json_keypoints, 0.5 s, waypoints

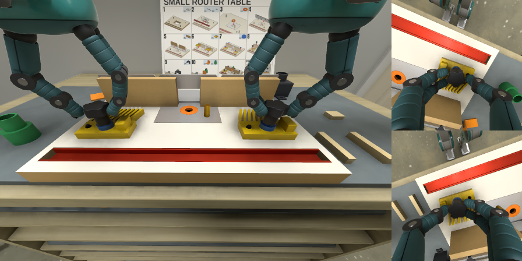R 364 -121 89, 1 1 -100, 27 96 1, 26, tips 0 -22 145, 12 21 146, -12 20 146. L 367 152 88, 0 0 -100, -31 95 0, 32, tips 0 25 145, 12 -24 147, -12 -24 147. Base. Head 0 38. Camera 189 0 179, 79 0 -62, 0 -100 0
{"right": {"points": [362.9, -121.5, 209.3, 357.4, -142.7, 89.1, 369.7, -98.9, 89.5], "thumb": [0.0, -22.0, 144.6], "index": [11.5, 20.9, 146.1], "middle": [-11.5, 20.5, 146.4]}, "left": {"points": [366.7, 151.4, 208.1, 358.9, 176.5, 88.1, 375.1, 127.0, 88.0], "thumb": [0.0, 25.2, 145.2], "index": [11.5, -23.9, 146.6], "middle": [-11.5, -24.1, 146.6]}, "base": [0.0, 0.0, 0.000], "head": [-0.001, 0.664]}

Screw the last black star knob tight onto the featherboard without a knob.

{"right": {"points": [363.8, -121.2, 210.0, 349.4, -126.2, 90.0, 378.3, -115.6, 90.1], "thumb": [0.0, 2.7, 133.8], "index": [11.5, 1.9, 139.0], "middle": [-11.5, 0.3, 138.7]}, "left": {"points": [365.9, 150.3, 216.3, 339.9, 158.9, 96.3, 391.7, 143.0, 96.2], "thumb": [0.0, 25.3, 145.2], "index": [11.5, -24.2, 146.6], "middle": [-11.5, -24.6, 146.6]}, "base": [0.5, 0.1, 0.000]}
